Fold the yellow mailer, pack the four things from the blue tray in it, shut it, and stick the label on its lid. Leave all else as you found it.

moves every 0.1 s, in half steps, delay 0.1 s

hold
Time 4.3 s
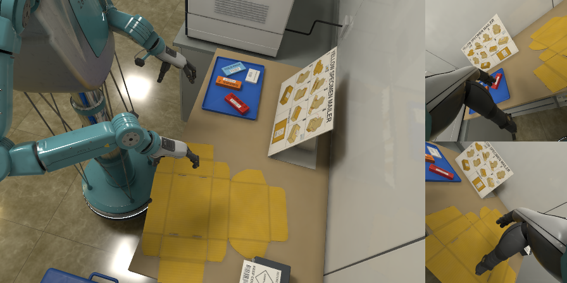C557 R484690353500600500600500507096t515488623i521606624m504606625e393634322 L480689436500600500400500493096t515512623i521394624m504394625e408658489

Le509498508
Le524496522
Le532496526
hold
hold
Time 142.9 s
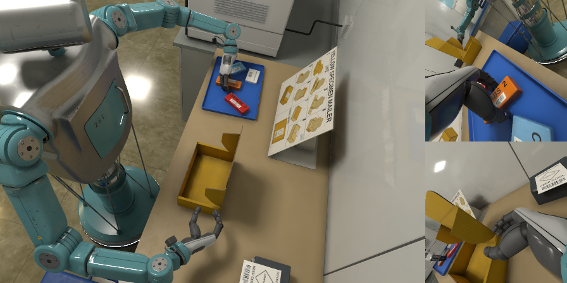C557 R510717324510517598596524486039t515519624i521574626m504574625e410707294 L533740486522597494527500596052t515487624i521420625m504419625e466673511

Lt501484498i500509499m500505499
Lt502473494i499517497m500508498
Lt503466490i499523495m500513497
Li499522495
Lt503469490i500523494m500512498
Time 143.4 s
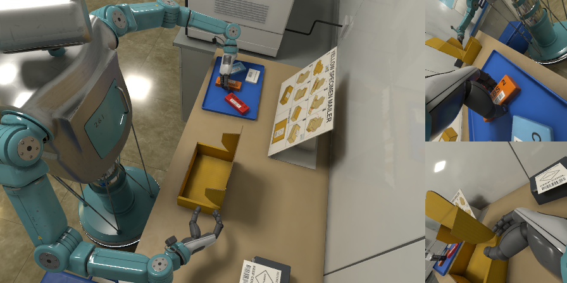C557 R510717324510517598596524486039t515519624i521574626m504574625e410707294 L533740486522597494527500596039t515478624i521424625m504424624e466673511

Lt502472492i500521495m500511498
Lt502476493i500518496m500509498
Lt501480495i499514497m500507498
Lt501486497i500511498m500505499
Lt500490498i500508499m500504500
Lt500493499i500506499m500503500
Lt500493499m500502500
hold
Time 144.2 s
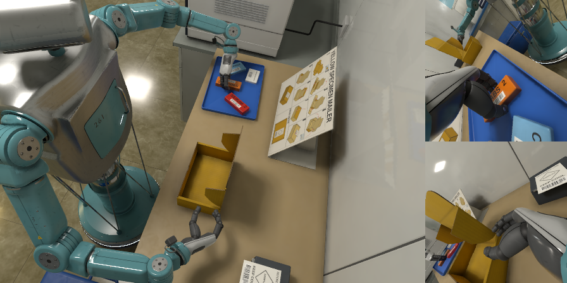C557 R510717324510517598596524486039t515519624i521574626m504574625e410707294 L533740486522597494527500596041t515480624i521425625m504424625e466673511

Lt501488498i500508499m500503499
L499484498t501486497i500509499m500504499
L496454495t501485497
L488436474500494500500t501484497i500510498m500505499
L477440440500488500500t501485497
L467450402500484500500
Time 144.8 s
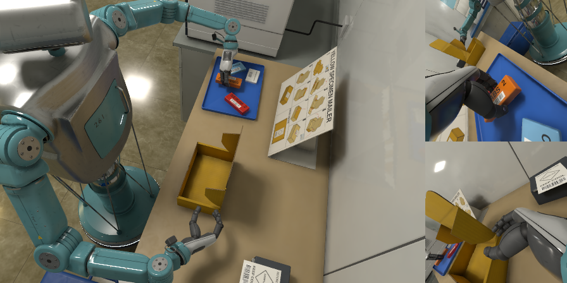C557 R510717324510517598596524486039t515519624i521574626m504574625e410707294 L532730482522597495524499597040t515480624i521425625m504424625e462667516

L459460371498484501500
L453468358498484501500
L455476359497482500500e510506493
L455482364497482500500e521516484
L455486369497482500500e528536471
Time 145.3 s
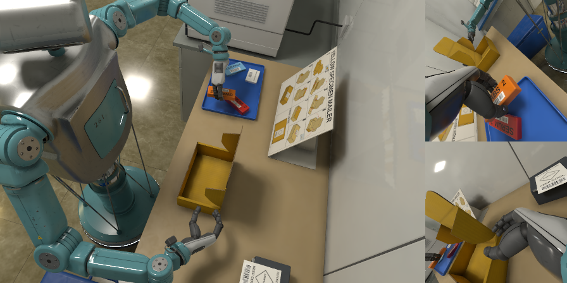C557 R510717324510517598596524486039t515519624i521574626m504574625e410707294 L522721451522598499510499600040t515480624i521425625m504424625e461664518

L454488372497484500500e534550459
L454490372497484500500
L455494374497482500500
L457494375500482500500
L462496376500484500500
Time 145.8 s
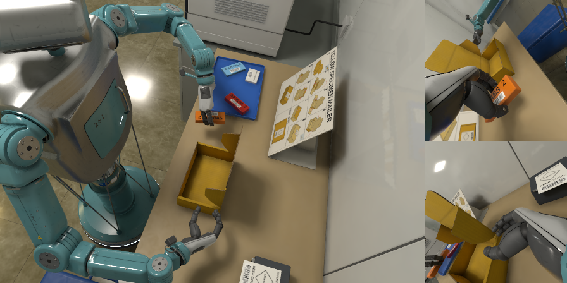C557 R510717324510517598596524486039t515519624i521574626m504574625e410707294 L510719417522597502494500600040t515480624i521425625m504424625e471678505

L471496372
L491500377498496501500
L513500388
L533510410499498498500
L549526438
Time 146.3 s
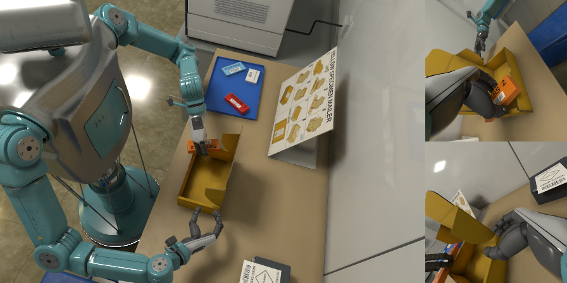C557 R510717324510517598596524486039t515519624i521574626m504574625e410706294 L506719381522598503486500599040t515480624i521425625m504424625e484692469

L545554464
L528584484
L510588497
L504570502
L501544504
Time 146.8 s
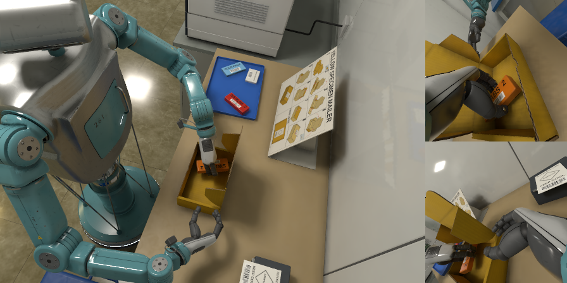C557 R510717324510517598596524486039t515519624i521574626m504574625e410707294 L514734374522597504485500599040t515480624i521425625m504424625e482696464

L500520503
hold
hold
hold
Lt501493499i499505499m500503499
Lt501500500i500501500m500501500
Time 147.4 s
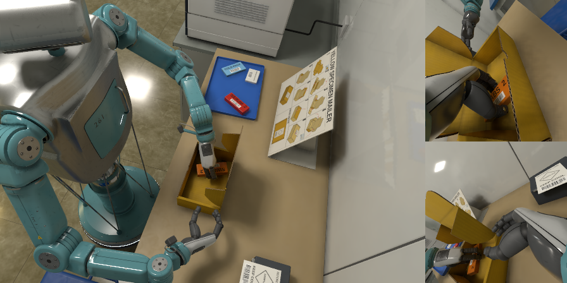C557 R510717324510517598596524486039t515519624i521574626m504574625e410707294 L514740374522597503485500599040t515480624i521425625m504424625e480698465

Lt500501500i500499500m500499500
Lt500501500i500498500m500498500
Lt499501500i500497500m500497500
Lt500502500i500497500m500497500
Lt500509500i500492500m500492500
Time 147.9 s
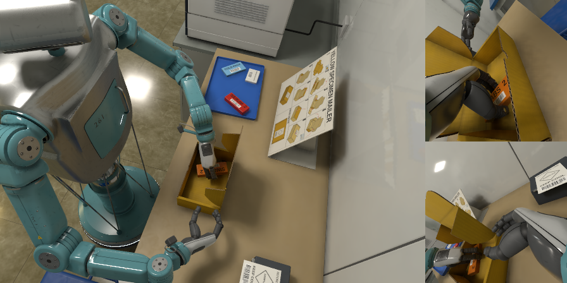C557 R510717324510517598596524486039t515519624i521574626m504574625e410707294 L514740374522597503485500599045t515482624i521422625m504422625e480698465

Lt500514500i500488500m500487500
Lm500490500
hold
hold
hold
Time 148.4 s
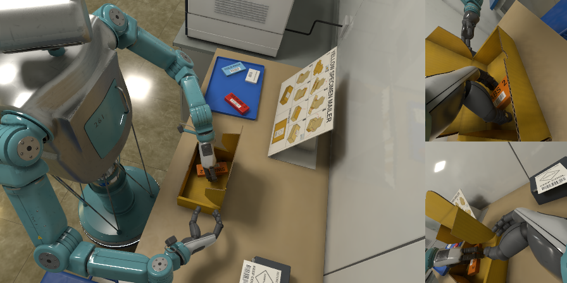C557 R510717324510517598596524486039t515519624i521574626m504574625e410707294 L514740374522597503485500599071t515496624i521410625m504410625e480698465

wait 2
L500480500
L498446501
L486422508
L466416521
L452430543
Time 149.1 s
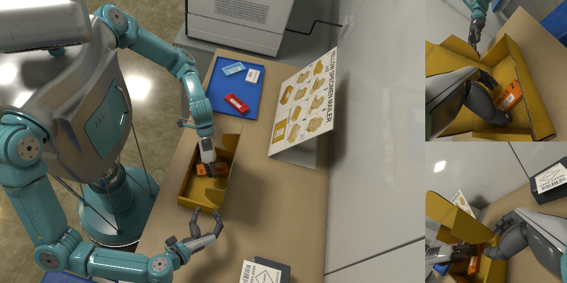C557 R510717324510517598596524486039t515519624i521574626m504574625e410707294 L513730375523597503485500599071t515497624i521410625m504410625e482695466

L445456574
L462480596
L494494609501496504500
L521500614500492507500
L531500619499490508500
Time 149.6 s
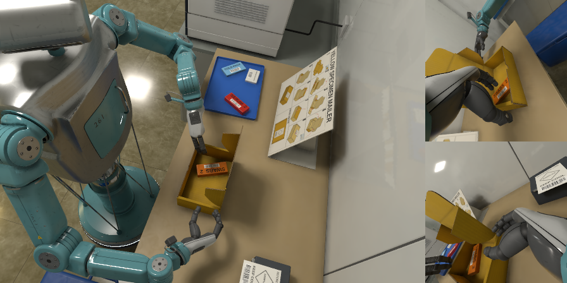C557 R510717324510517598596524486039t515519624i521574626m504574625e410707294 L504719398521598503483500599071t515497624i521410625m504410625e476688492

L537500622498490507500
L539502626498490507500
L540502627499488508500
L541500629499488508500
L541500629499488506500
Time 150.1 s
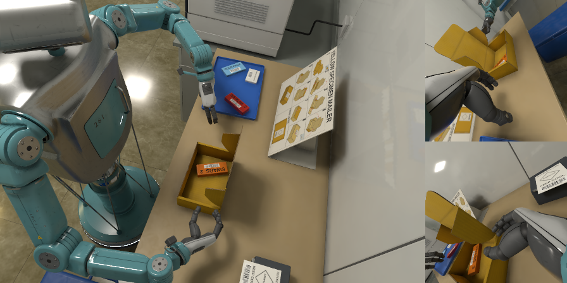C557 R510717324510517598596524486039t515519624i521574626m504574625e410707294 L512719428515599503475501597071t515497624i521410625m504410625e465673512

L541500629499488506500
L542500626498488507500
L541502624498490507500
L541506624498490507500
L539510623499488508500
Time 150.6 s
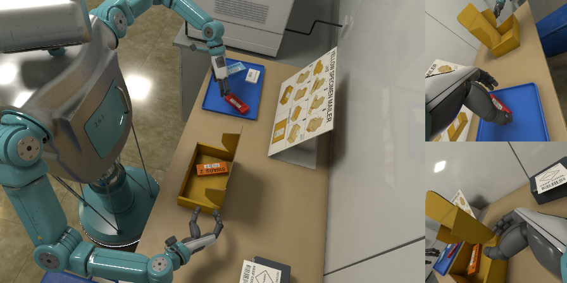C557 R510717324510517598596524486039t515519624i521574626m504574625e410707294 L523719463509600502464502593071t515497624i521410625m504410625e455654522

L539512623500488507500
L539514623499490506500
L541518622499490506500
L541520622500488507500e536552475
L530518593500492507500e537542472
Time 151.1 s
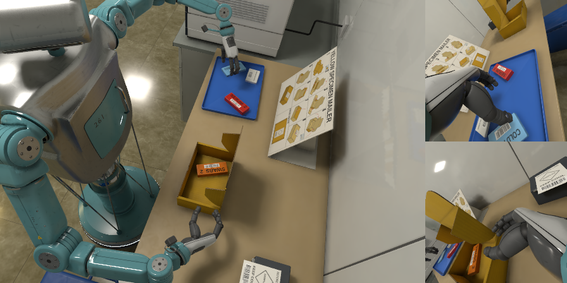C557 R510717324510517598596524486039t515519624i521574626m504574625e410707294 L535723500502600500454501589071t515497624i521410625m504410625e458660520

L514508542
L504504509503498500500
L500500500
hold
hold
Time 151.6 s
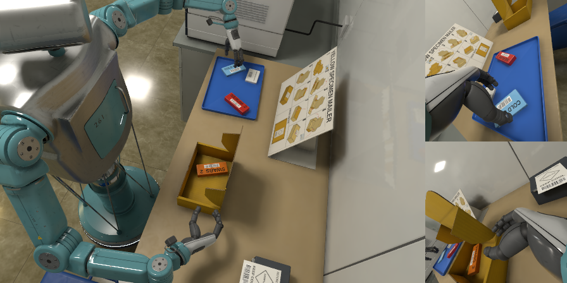C557 R510717324510517598596524486039t515519624i521574626m504574625e410707294 L537724509500600500451500587071t515497624i521410625m504410625e461662518

L510538500
L516574501500498500500
L512578499
L504558499
L500530500
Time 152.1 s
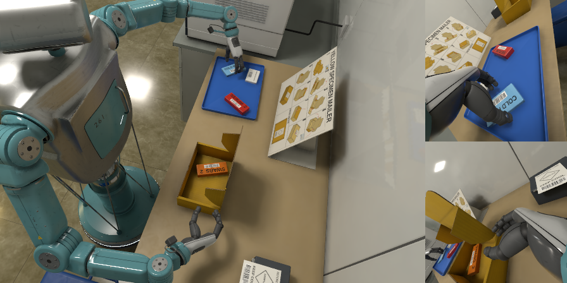C557 R510717324510517598596524486039t515519624i521574626m504574625e410707294 L539736509500600500450500587071t515497624i521410625m504410625e465670513

hold
hold
hold
L500500500t500494500i500506500m500506500
Lt500488500i500512500m500511500
Lt500488500i500512500m500512500
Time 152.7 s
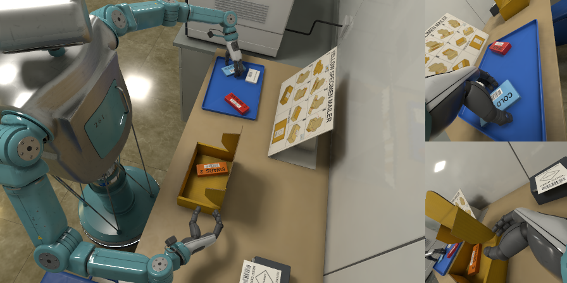C557 R510717324510517598596524486039t515519624i521574626m504574625e410707294 L539740509500600500450500587066t515494624i521413625m504413625e466672512

Lt500495500i500503500m500501500
Lt501486498i500508499m500503499
Lt502473495i499516498m500507498
Lt502466492i499522496m501511498
Li499522496
Lt502467491i499525494m501514497
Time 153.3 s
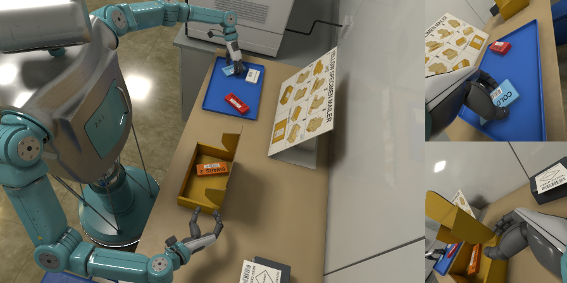C557 R510717324510517598596524486039t515519624i521574626m504574625e410707294 L540740509500600500450500587049t516484624i521420625m504419625e466672512

Lt502469492i500523495m500513497
Lt502473494i500520497m500511498
Lt502476495i500517497m500509498
Lt501480496i499514498m500508499
Lt501484497i499511498m500506499
Lt501486498i499510499
Lt501487498i500509499m500505499
Lt501484498i500511499m500506499
L499484498t502480497i500514498m500507499
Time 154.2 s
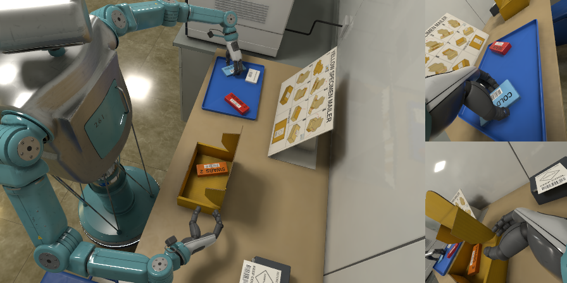C557 R510717324510517598596524486039t515519624i521574626m504574625e410707294 L540740509500600500450500587050t515486624i521421625m504420625e466672512

L496454495t502478496i499515498m500508499
L491440482500504500500
L484446455500508500500
L477458422500512500500i500514498
L466464391498512501500t501479497
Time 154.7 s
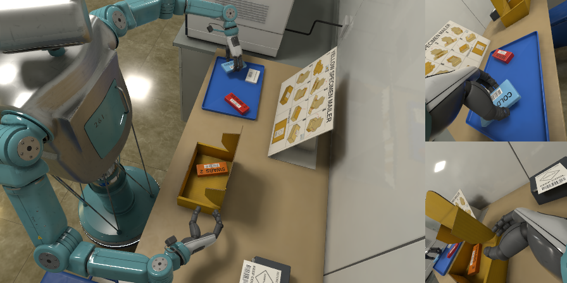C557 R510717324510517598596524486039t515519624i521574626m504574625e410707294 L538730504500600501453500588049t515486624i521421625m504421625e461666517

L459470368498512501500
L455476356498512501500t501481497i499513498m500506499e493476508
L457480355497512500500i499512498
L459484366497512500500
L460488373497512500500t501482497
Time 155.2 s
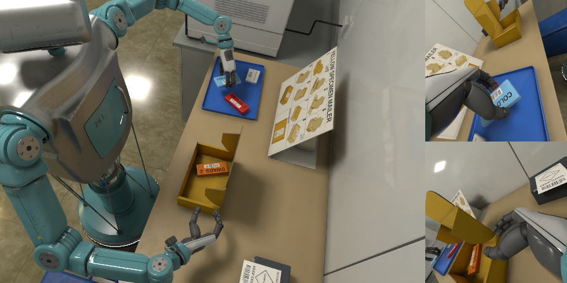C557 R510717324510517598596524486039t515519624i521574626m504574625e410706294 L527722470500600501463499593050t515486624i521421625m504421626e458659520

L459490378500512500500
L456490381500512500500
L453490380497512500500
L451492382497514500500
L453494383498514501500
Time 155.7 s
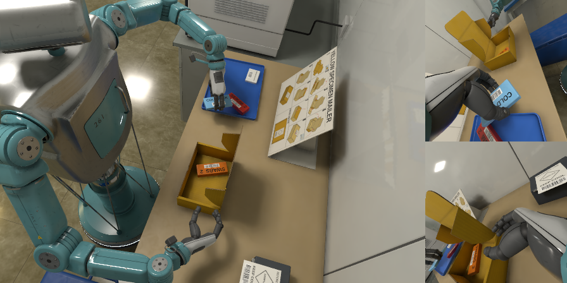C557 R510717324510517598596524486039t515519624i521574626m504574625e410706294 L516719436500600500474500596050t515486624i521421625m504421626e465669514

L454496385500512500500
L457496385500512500500
L460496383500510500500
L463498380499506498500e546540405
L468498377497504500500e543534398
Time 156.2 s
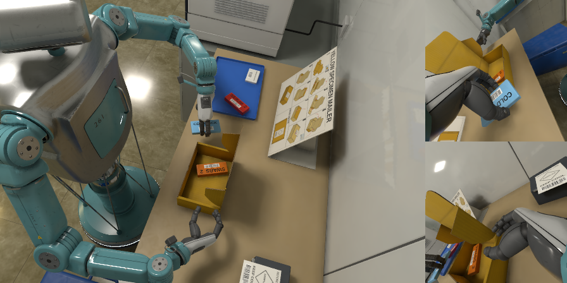C557 R510717324510517598596524486039t515519624i521574626m504574625e410706294 L504718405500600501485499599050t515486624i521421625m503421626e477683494

L471498374
L477498375
L483500380
L497502395
L518502411
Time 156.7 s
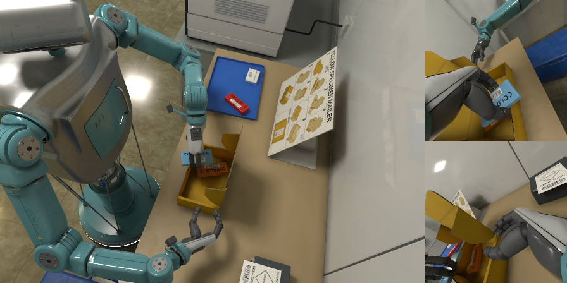C557 R510717324510517598596524486039t515519624i521574626m504574625e410707294 L497718372500600500486500599050t515486624i521421625m503421626e487690464

L537514432
L545534454
L540558473
L523582488
L509584498
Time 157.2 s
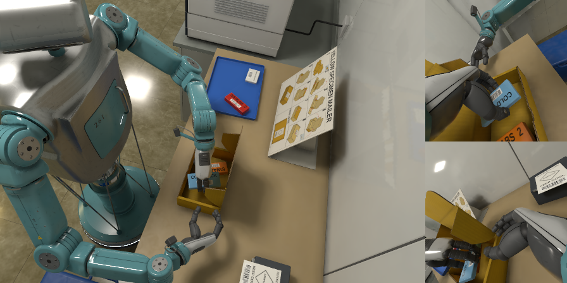C557 R510717324510517598596524486039t515519624i521574626m504574625e410707294 L505725355499600500487500599050t515486624i521421625m503421626e488690447

L502566503
L502540503
Lt500481497i500512498
hold
hold
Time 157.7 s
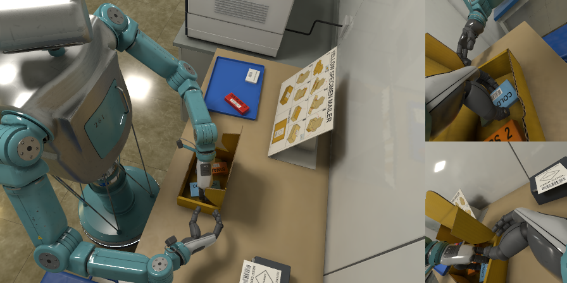C557 R510717324510517598596524486039t515519624i521574626m504574625e410707294 L506740354500600500487500599050t515486624i521421625m503421626e484695447

hold
Lt501486498i500509499m500505499
L500502500t500495500i500503500m500502500
Lt500501500i500499500m500499500
L500500500t500501500i500499500
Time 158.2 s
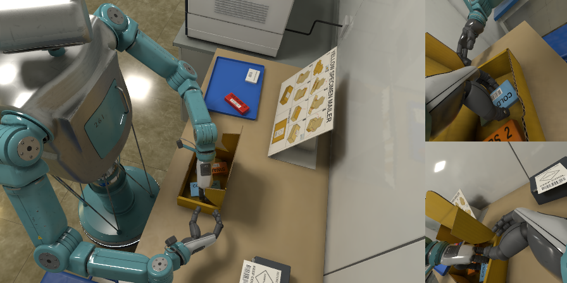C557 R510717324510517598596524486039t515519624i521574626m504574625e410707294 L506740354500600500486500599052t515487625i521421625m503420626e484695447

Lt500501500i500498500m500498500
Lt500502500i500498500m500497500
Lt500505500i500494500m500495500
Li500496500
Lt500503500
hold
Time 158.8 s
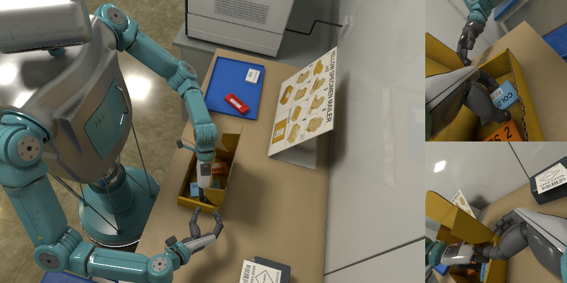C557 R510717324510517598596524486039t515519624i521574626m504574625e410707294 L506740354500600500486500599063t515492625i521415625m503414626e484695447

Lm501500500
Lt500499500
L500494500
L498462501
L494428505
L476412518
L458416537
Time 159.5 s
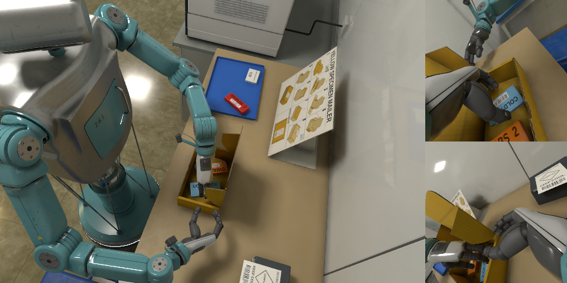C557 R510717324510517598596524486039t515519624i521574626m504574625e410707294 L505729355500600499486501599062t515492625i521415625m504414626e486693448

L464444562
L481474584
L499492608
L512498626
L522500633502508499500e479470626
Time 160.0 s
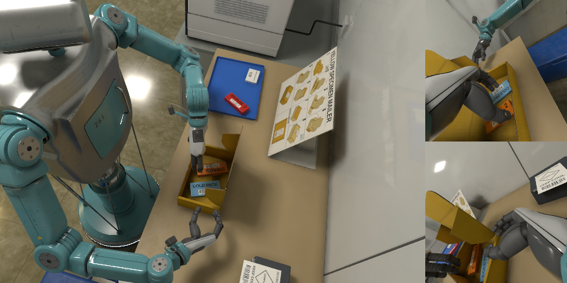C557 R510717324510517598596524486039t515519624i521574626m504574625e410707294 L499719377500600499486501599062t515492625i521415625m504414626e486691466

L530500630500516497500
L540502627499530496500
L547502627497542492500
L556502628497548490500
L560502627497548490500
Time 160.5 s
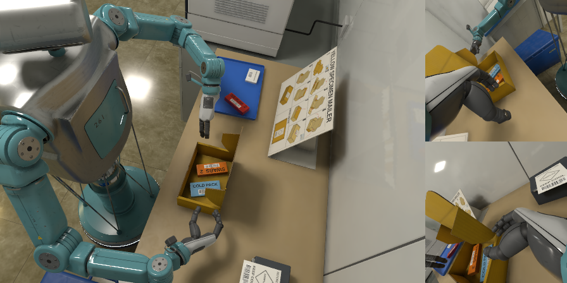C557 R510717324510517598596524486039t515519624i521574626m504574625e410707294 L511719415507600496516502599062t515492625i521415625m504414626e477679499

L562500623497548490500
L564502622497548490500
L569510618497550490500
L572518613497548490500
L573524605497546490500
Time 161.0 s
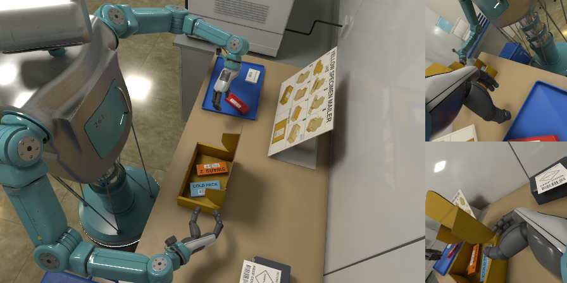C557 R510717324510517598596524486039t515519624i521574626m504574625e410707294 L526720444513599489554503584062t515492625i521415625m504414626e475674503

L572526596499544488500
L551520564500530493500
L522510526
L504504505504502499500
hold
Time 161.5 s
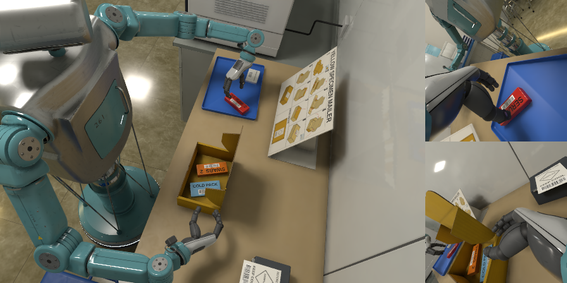C557 R510717324510517598596524486039t515519624i521574626m504574625e410707294 L539724460515597482574501567062t515492625i521415625m504414626e484673494

L500502500
L504528495
L509564486
L509576486
L505564494
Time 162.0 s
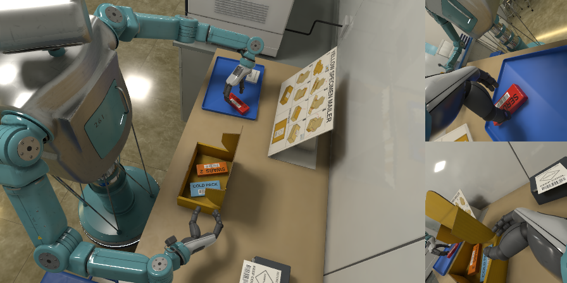C557 R510717324510517598596524486039t515519624i521574626m504574625e410707294 L540735458515597483574500567062t515492625i521415625m504414626e486676488

L500538500
L498516501
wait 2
Lt500497500i500504500m500504500
Lt500491500i500509500m500510500
Lt500489500i500511500m500512500
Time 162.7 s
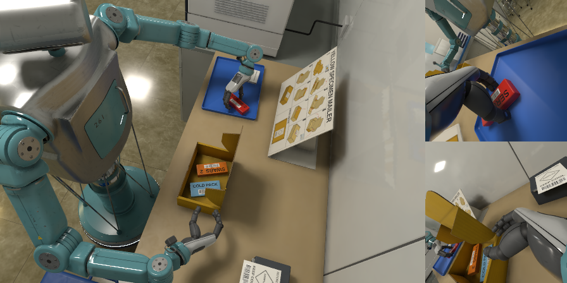C557 R510717324510517598596524486039t515519624i521574626m504574625e410707294 L540740458515597483574500567061t515491625i521415625m504415626e486678486

Lt501495500i500503500m500502500
Lt501483497i500511498m500505498
Lt502471492i500519496m500509497
Lt503466489i499523494m500513496
Lt503470491
